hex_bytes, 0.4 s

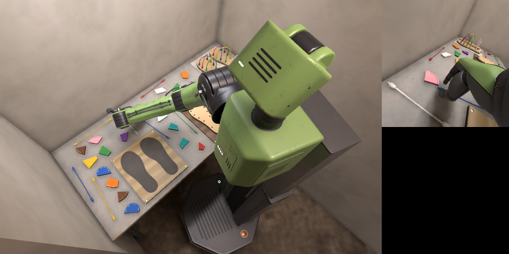R -266 1060 662, -14 97 18, 60 -6 79, 9, tips 15 30 124, 15 64 125, 6 44 74, -10 40 66. Base. Camera 1105, 1 87 49, 100 -1 0

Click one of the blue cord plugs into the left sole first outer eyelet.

7C38728FF8117EC7E4EB8800800800800800800800800800800800800800800800
